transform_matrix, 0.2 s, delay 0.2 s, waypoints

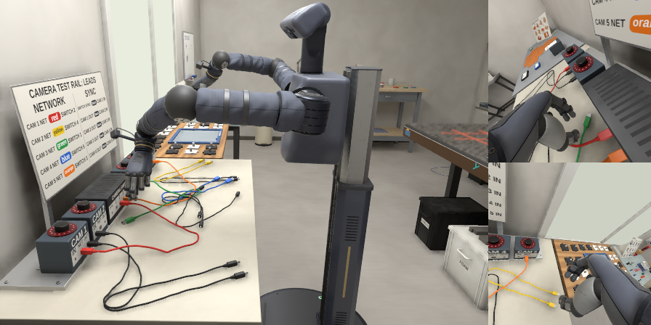R 494 -359 298, 4 6 -100, 82 -58 0, 34, tips 15 22 124, 23 71 125, 6 71 125, -10 40 66, -21 39 59. L 595 173 91, 7 1 -100, 10 -99 0, 23, tips 15 -28 124, 23 -65 126, 6 -66 125, -10 -40 66, -22 -39 60. Base. Camera 152 1185 544, 9 -95 -31, -100 -10 1
right matrix: 0.575 0.817 0.043 0.494 0.815 -0.577 0.057 -0.359 0.072 0.002 -0.997 0.298; gripper: 0.034; thumb: 0.015 0.022 0.124; index: 0.023 0.071 0.125; middle: 0.006 0.071 0.125; ring: -0.010 0.040 0.066; little: -0.021 0.039 0.059
left matrix: 0.992 0.102 0.074 0.595 0.102 -0.995 0.007 0.173 0.074 0.001 -0.997 0.091; gripper: 0.023; thumb: 0.015 -0.028 0.124; index: 0.023 -0.065 0.126; middle: 0.006 -0.066 0.125; ring: -0.010 -0.040 0.066; little: -0.022 -0.039 0.060
base: 0.000 0.000 0.000

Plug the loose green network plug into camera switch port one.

right gripper: 0.035; index: 0.024 0.071 0.125; little: -0.022 0.039 0.059
left matrix: 0.932 0.357 0.062 0.575 0.357 -0.934 0.021 0.188 0.065 0.003 -0.998 0.093; gripper: 0.034; thumb: 0.015 -0.022 0.124; index: 0.023 -0.071 0.126; middle: 0.006 -0.071 0.125; little: -0.021 -0.039 0.060
